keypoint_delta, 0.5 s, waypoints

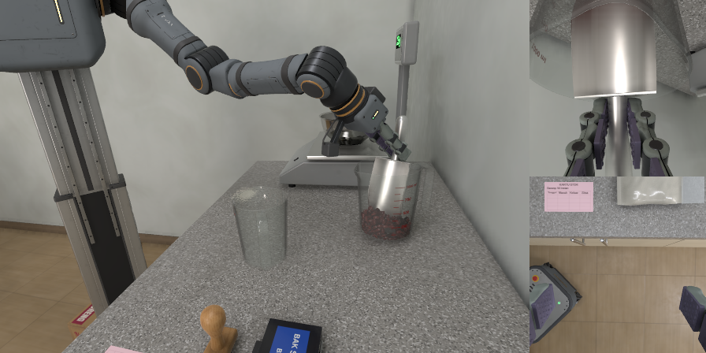R -451 62 168, 35 94 -7, -29 4 -96, 106. L 246 177 580, 67 70 24, -37 5 93, 16. Camera 346, -3 34 94, 100 9 0

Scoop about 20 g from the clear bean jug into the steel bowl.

R500500500500500500500500500 L548441541445547462442544495
